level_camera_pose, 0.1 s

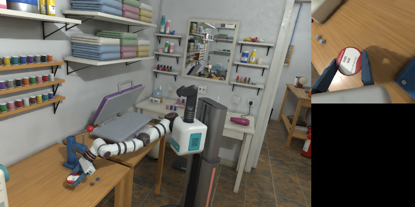R -378 746 981, -60 71 -37, -53 0 85, 70. Camera 810, 3 30 95, 100 -9 0
R406687495440571463447500585070

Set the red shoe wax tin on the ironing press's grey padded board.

R406682495440571463447500585060
